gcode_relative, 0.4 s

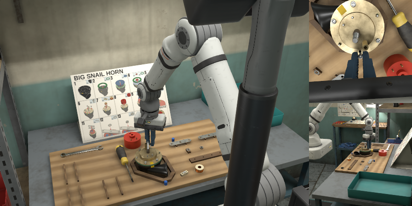R 550 99 958, -1 0 -100, 56 83 0, 8. Base. Camera -400 420 1704, 82 -29 -50, -34 -94 -1

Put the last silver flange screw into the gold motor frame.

G91 G1 X0.0 Y-0.2 Z-9.9 A0.3 B0.8 C0.0 S5.1
